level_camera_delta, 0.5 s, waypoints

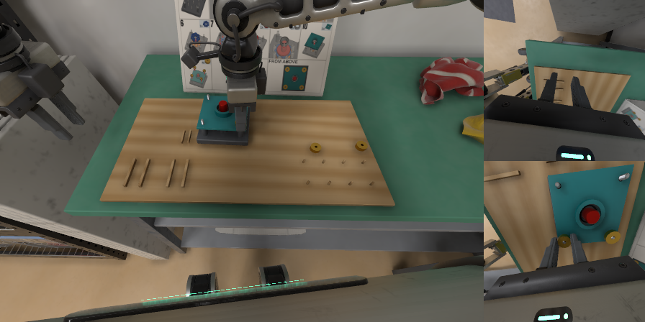R -3 314 320, 0 100 0, -7 0 100, 24. L -313 265 256, 0 100 0, 14 0 99, 28. Base. Head -6 56. Camera 391, 0 83 56, 100 0 0

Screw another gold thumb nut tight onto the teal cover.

R500501501500503500515 L500500500500500500499 B500500500
